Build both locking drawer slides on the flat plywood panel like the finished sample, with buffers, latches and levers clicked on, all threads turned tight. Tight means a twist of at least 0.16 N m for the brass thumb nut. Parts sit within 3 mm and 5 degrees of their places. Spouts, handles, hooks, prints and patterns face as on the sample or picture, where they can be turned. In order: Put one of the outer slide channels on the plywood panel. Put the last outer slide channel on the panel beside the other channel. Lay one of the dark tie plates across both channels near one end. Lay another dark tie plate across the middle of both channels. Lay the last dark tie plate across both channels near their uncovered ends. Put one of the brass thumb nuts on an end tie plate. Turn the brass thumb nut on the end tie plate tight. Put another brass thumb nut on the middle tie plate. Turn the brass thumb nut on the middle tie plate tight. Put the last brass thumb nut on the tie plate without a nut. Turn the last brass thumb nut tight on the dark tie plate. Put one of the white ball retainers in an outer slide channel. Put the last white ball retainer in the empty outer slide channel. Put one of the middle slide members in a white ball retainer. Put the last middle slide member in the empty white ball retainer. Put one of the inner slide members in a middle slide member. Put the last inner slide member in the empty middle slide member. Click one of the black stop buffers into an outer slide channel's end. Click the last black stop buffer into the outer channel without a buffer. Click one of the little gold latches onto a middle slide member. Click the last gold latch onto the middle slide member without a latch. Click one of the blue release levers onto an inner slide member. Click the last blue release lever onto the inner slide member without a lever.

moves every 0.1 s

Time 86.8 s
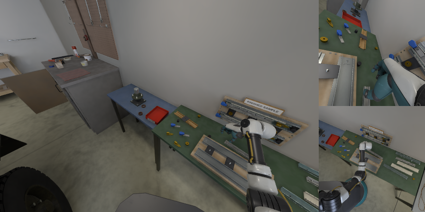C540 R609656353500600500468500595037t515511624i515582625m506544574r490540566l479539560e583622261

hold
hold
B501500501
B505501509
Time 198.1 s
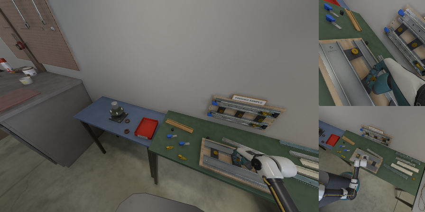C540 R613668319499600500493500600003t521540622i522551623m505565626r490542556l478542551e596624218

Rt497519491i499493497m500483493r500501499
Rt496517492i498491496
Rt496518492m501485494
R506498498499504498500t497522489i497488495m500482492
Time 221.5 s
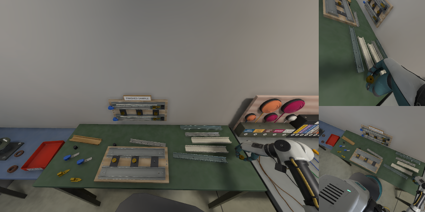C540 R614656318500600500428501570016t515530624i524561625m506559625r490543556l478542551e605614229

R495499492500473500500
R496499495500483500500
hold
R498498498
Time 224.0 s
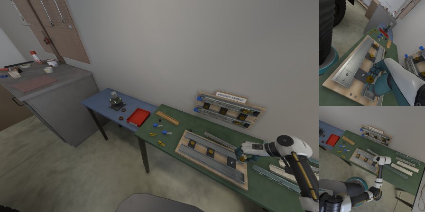C540 R614656317500600500415500553016t516530624i525561625m506559625r490543556l478542551e605614235

B494508510
hold
hold
hold
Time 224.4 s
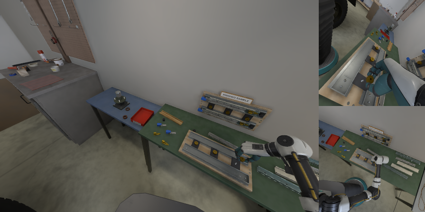C540 R614656317500600500415500553016t516530624i525561625m506559625r490543556l478542551e606614234

hold
hold
hold
hold
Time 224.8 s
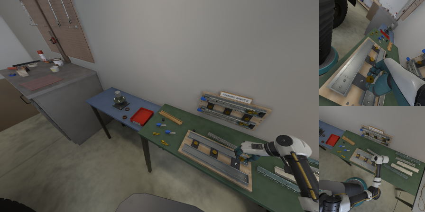C540 R613656317500600500415500553016t516530624i525561625m506559625r490543556l478542551e605614234

hold
hold
hold
R498499500
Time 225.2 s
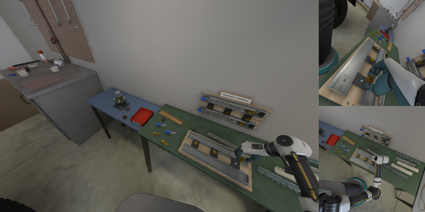C540 R613656317500600500415500553016t516530624i525561625m506559625r490543556l478542551e605614234

R495504500
R493510499
R494515499
R497516499t501522493m500491496
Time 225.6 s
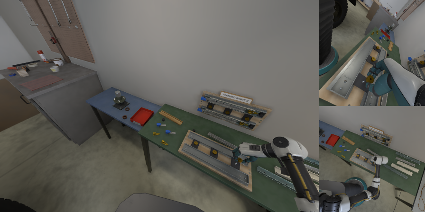C540 R612660317500600500415500553016t516530624i525561625m506559625r490543556l478542551e603616234

R498513500
R499507500
R499502500
hold
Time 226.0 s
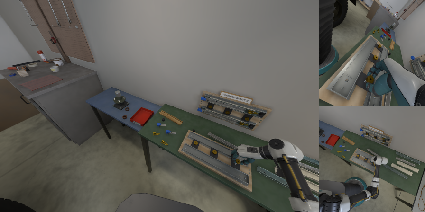C540 R612664317500600500415500553016t515530624i525561625m506560625r490543556l478542551e601618235

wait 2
R498499500500499500500
hold
R499501500
R499502499i497488495
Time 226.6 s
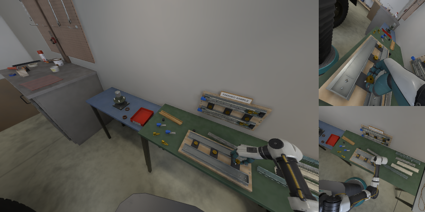C540 R611665317500600500415500552016t515530624i525561625m506560625r490543556l478542551e601618235

R499505499
R499506499
R499505500
R499503500
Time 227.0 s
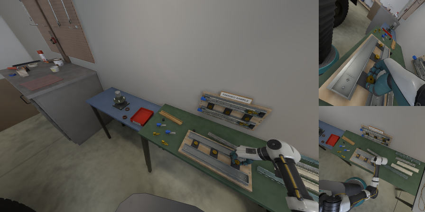C540 R612667317500600500415500552016t515530624i523561625m506560625r490543556l478542551e600619235

hold
R499500500
R499499500
hold
hold
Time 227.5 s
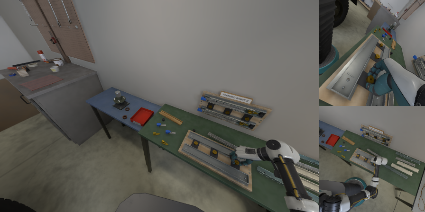C540 R612668317500600500415500552017t515529624i524562625m506560626r490543556l478542551e599619236

Rt501511497i499494498m500495498
Rt500501500i500500501m500499500
Rt500498500i500502500m500502500
Rt500496500i500504500m500504500
Rt500491499i500511499m500513499r500499502l500499501
Rt500486499i500516499m500519499r500497503l501497503
Rt500491500i500512500m500514500r500498506l500498505
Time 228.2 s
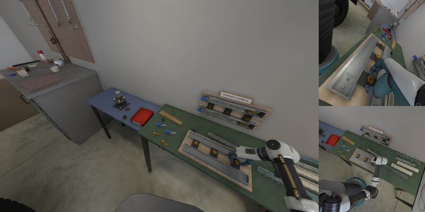C540 R612668317500600500415500552031t515523624i524569625m506568625r490542557l478541551e599619236

Ri500506500m500506500r500499504
Rr500500503l500500502
Rt500501500r500500502l500501503
R496498501r500500502
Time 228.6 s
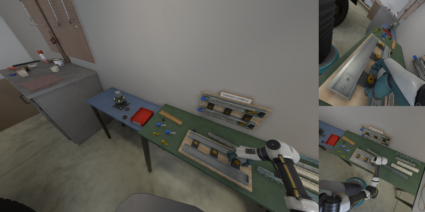C540 R612668317500600500415500552047t515516624i524578625m506578625r490540562l478540557e599619236

R491497503r500500502
R485497502r500500502l501500501
R482498497r500500502
R481499496r500500502
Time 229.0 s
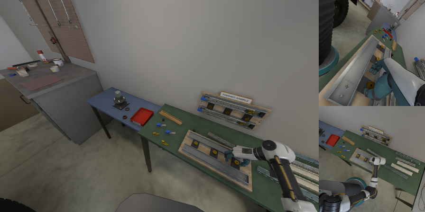C540 R607668317500600500415500552049t514514624i524578625m506578625r490540565l479540558e598621235

R479498502l500499501
R483498511t500504500
R489498519t499505500
R501498521t498506500
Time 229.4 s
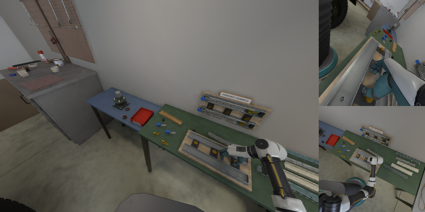C540 R601668321500600500415500552046t521517625i524578625m506578625r490540566l478539559e594624237

R511499519t494505499
R519500510t492500499
R522500498t493496500
R518499488t495493501
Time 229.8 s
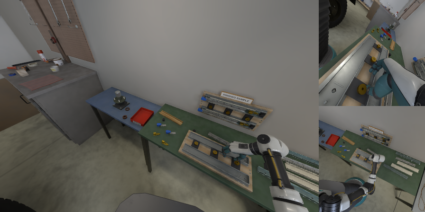C540 R608668323500600500415500552041t512522623i524578625m506578625r490540566l478539559e594622242

R510498480t499492501
R497498479t501494501
R487498483t503496500
R481498492
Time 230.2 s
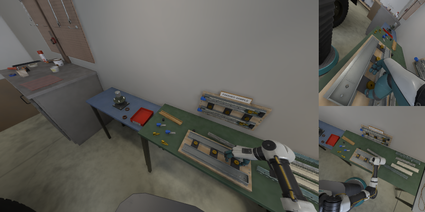C540 R606668317500600500415500552050t512513624i524578625m506578625r490540566l478539559e597621235

R479498503t503501500
R483499512t502503500
R490499519t502506500
R501499521t499507500
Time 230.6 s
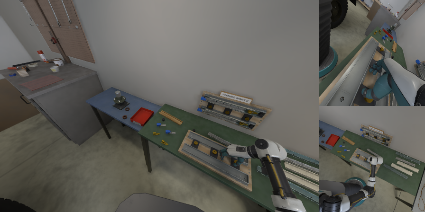C540 R601668321500600499415500553051t523512625i524578625m506578625r490540566l478539559e594624237

R511498519t495508500
R519499511
R523500499t489498500
R519500488t492494500
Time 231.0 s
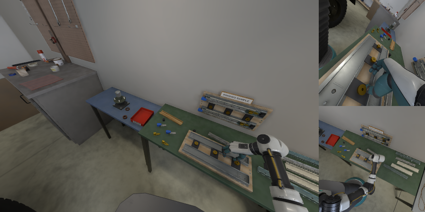C540 R608668323500600500415500552039t513524624i524578625m506578625r490540566l478539559e595622242

R510499480t496491500
R498498479t499492500
R487498482
R481498491t504497500
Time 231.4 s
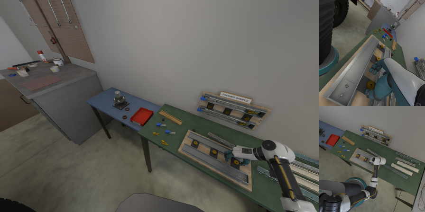C540 R606668317500600500415500552050t510513624i524578625m506578625r490540566l478539559e597621235

R478498502t505500500
R482498512t505503501
R490499520t503506501
R501499522t500508500
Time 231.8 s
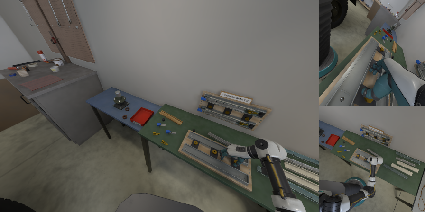C540 R601668321500600499415500552052t523511625i524578625m506578625r490540566l478539559e594624237

R512499519t495508500
R519499511t491506500
R523500500t489498500
R519500488t492493500
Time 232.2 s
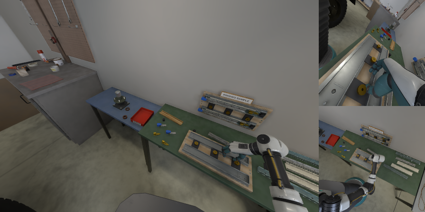C540 R608668323500600500415500552038t513524624i524578625m506578625r490540566l478539559e594622242

R511499480t496490500
R502498481t499492500
R498498488t502494501
Rt504498501
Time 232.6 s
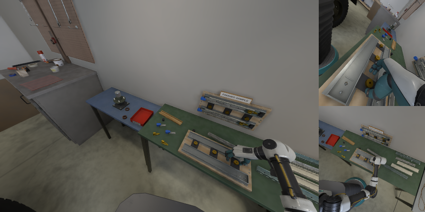C540 R609668318500600500415500552048t511514624i524578625m506578625r490540566l478539559e598621237

Rt504501500
Rt503502500
hold
R499498500t501502500
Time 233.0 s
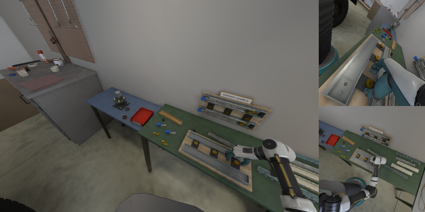C540 R609668318500600500415500552048t514515624i524578625m506578625r490540566l478539559e598621236

R495498498
R488498494t501502500
R482499495
R479498502t501504500
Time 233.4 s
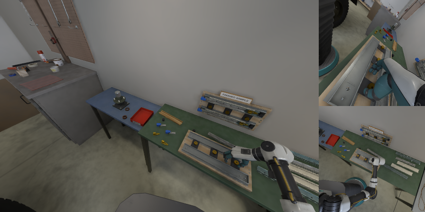C540 R605668317500600500415500552050t516513625i524578625m506578625r490540566l478539559e597621234

R482498512
R489498520t499506499
R500499522
R512499518t494503499
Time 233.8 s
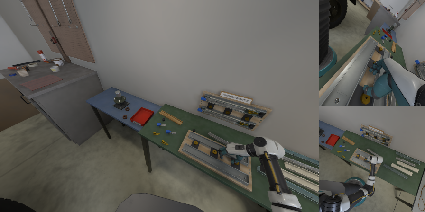C540 R602668323500600500415500552042t519521624i524578625m506578625r490540566l478539559e593624240

R520500509t493499500
R522499498t494496501
R517499488t497494501
R508498480t499493501
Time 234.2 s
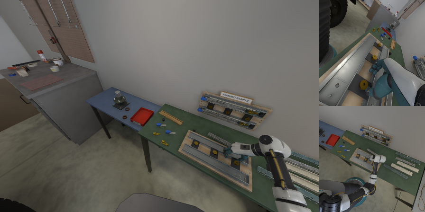C540 R609669322500600500415500552043t512519624i524578625m506578625r490540566l478539559e595621242

R496498479t502496500
R487498483
R481498493t504500500
R479498503t504503500
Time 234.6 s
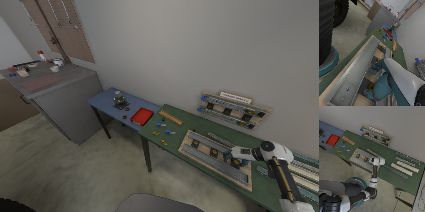C540 R604668317500600500415500552051t515512624i524578625m506578625r490540566l478539559e597622234

R483498512
R490498519t501506500
R501498521t498506500
R511499519t494505500
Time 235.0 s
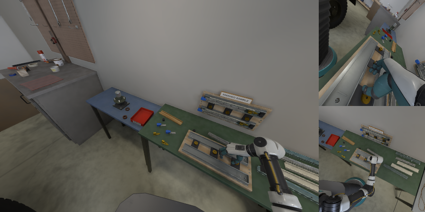C540 R602668323500600500415500552042t522520624i524578625m506578625r490540566l478539559e593624240

R519499510t491501500
R522500498t491496500
R518500488t494494500
R510499480t498493500
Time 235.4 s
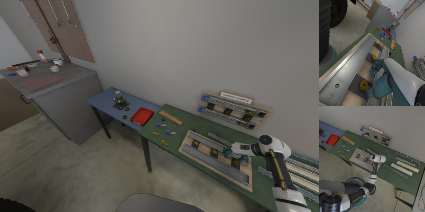C540 R609669322500600500415500552044t511519624i524578625m506578625r490540566l478539559e595621242

R497498480t500494500
R487497483t502496501
R481498492t503498501
R478498502t505501501
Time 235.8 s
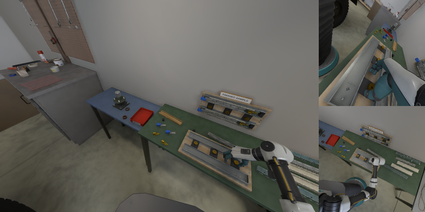C540 R604668317500600500415500552053t513510625i524578625m506578625r490540566l478539559e597622234

R482499512t504505500
R490498519t502507500
R501498521t499508499
R512498519t494507499
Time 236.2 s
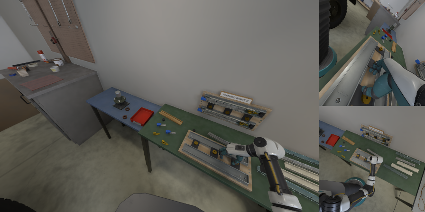C540 R602668323500600500415500552044t523519624i524578625m506578625r490540566l478539559e593624240

R520499511t491503499
R523500499t489497500
R519500488t492493501
R510499480t496492501
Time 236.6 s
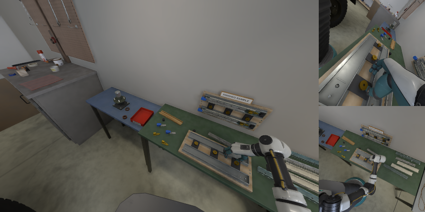C540 R609669321500600500415500552043t511520624i524578625m506578625r490540566l478539559e595621242

R504498480t499494501
R506498484t501496500
R507498491t504499500
R505499496
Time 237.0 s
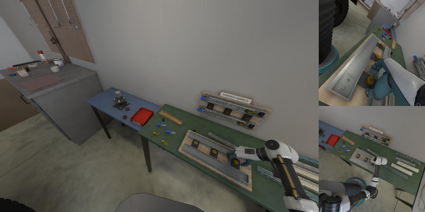C540 R611668317500600500415500552048t512515624i524578625m506578625r490540566l478539559e599620236

Rt503501500
Rt502501500
hold
Rt501505500i500496500m500495500
hold
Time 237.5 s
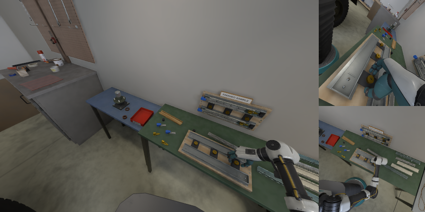C540 R612669316500600500415500552045t515517624i524577625m506577625r490540566l478539559e599619236

R499499500500502500500i500496500
R499499500500509500500t500504500i500496500m500495500
R499499500500518500500i500496500
R499498499500529500500t500504500i500496500m500495500
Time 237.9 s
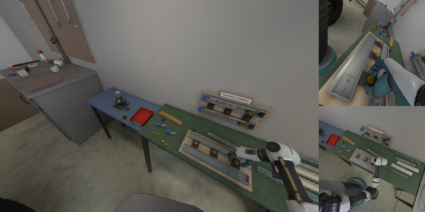C540 R612669317500600500421500561034t515522624i524571625m506570625r490540566l478539559e600619232

R500498499500539500500t500504500i500496500m500495500
R499498499501544500500t500504500i500497500m500495500
R499498499501545500500t500504500i500496500m500495500
R498499500500545500500t500504500m500495500
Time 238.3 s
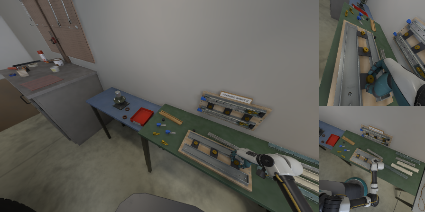C540 R612669317500600500465500594025t515526624i524567625m506565625r490540566l478539559e600620219

R498499500500544500500t500504500i500496500m500495500
R498499501500541499500t500504500i500496500m500501500
R499499500500536499500t500504500m500501500
R499499500500528500500t500499500i500496500
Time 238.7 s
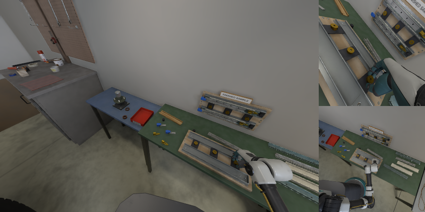C540 R612669317500600500519500598020t514529625i524563625m506563625r490540566l478539559e589628215

R499499500500520500500t501502499i500501500m500499500
R499499501499511500500t503514496i499495498m500493497r500500499l501500499
Rt504527491i498489496m499488495r500500497l501500497
hold
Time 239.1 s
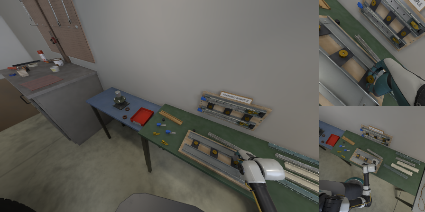C540 R612669316500600500537500593017t514530624i524562625m506562625r490540565l479539558e584631217

Rt504528490i498489496m499488495r500500497
R499499501t505530488i498487495m500487494r500500497l501500498
R499499501500505500500t506533486i497485495m500486494l501501498
R499499501500513500500r500500497l500501498
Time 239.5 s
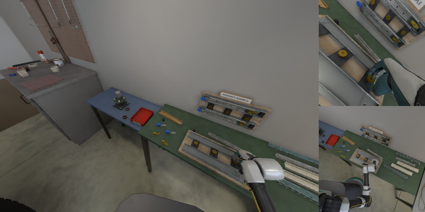C540 R612669316500600500540500592015t513531624i524562625m507561625r490540561l480540555e583632217

R499499501500524500500m499486493r500500497l500500498
R498499501500535500500t507532486i498485494l500500498
R498499501500542499500r500501497l500500498
R499499501499545499500
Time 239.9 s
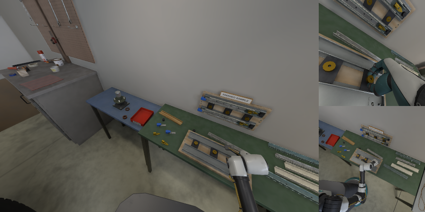C540 R612669316500600501572500570015t511532624i524561625m506561625r491540558l479540553e571637224

R499499501499546500500
R499499501499546500500t512531487r499501499l500501499
R499499501500544500500
R499498501500540499500t516531487m499486494r499501499
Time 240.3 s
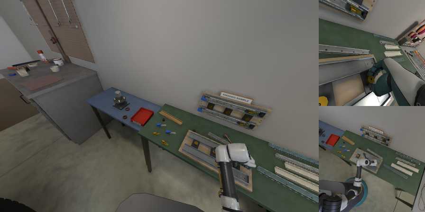C540 R612669316499600501599500511013t506533623i525560624m506561624r490542557l478541551e560639238

R499498500499533499500
R500498499499525500500t518531486m499485493r500502499l500501499
R500499498499516500500
R500499498500508500500
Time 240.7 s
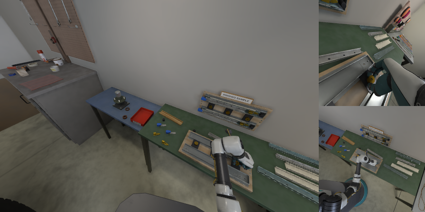C540 R612669316500600500598500483013t509532623i525559624m505562625r490543556l478542551e558637247

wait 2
Rt513524491i497490497m500488495
Rt505509498i499497499m500496498
Rt500499500i500501500m500501500
Rt500497500i500503500m500503500
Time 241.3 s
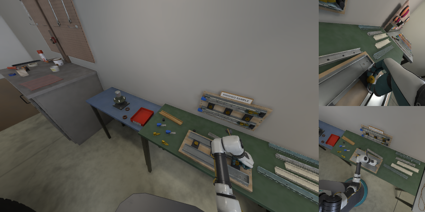C540 R612669316500600500598500480017t508530624i525561624m505563625r490543556l478542551e558637248

Rt501496500i500506500m500505500
Rt504491500i500511500m500509500r500498504l500498504
R498498500t506490500i499510500m501506500l500499503
Rt505494500i499506501r500498507l501498506
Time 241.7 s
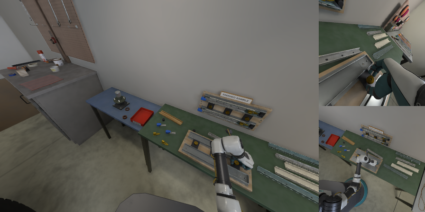C540 R612669316500600500598500480035t513521624i525571624m506571625r490541559l478540554e558637248

R498497500t503499501i499501501l501499503
R499491500r500500503l500500502
R499484500r500500502l500500502
R500474500t500501500r500500502
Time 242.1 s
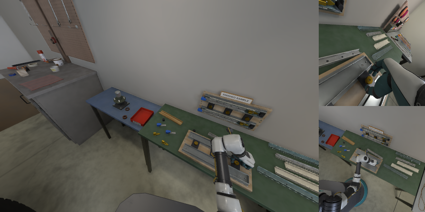C540 R612665316500600500598500480035t515522625i524571625m506571625r490541563l478540557e558637249

R499470499r500500502
R499473499r500500502l501500502
R499481499
R499490500r500499501
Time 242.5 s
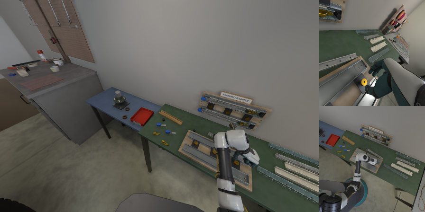C540 R612656316500600500598500480034t515522624i524571625m506571625r490541566l479539559e559636251

hold
hold
hold
R509498500500493500500t500511500i500489500m500489500
R521498500500485500500t501508498i499496499m500497499r500500499
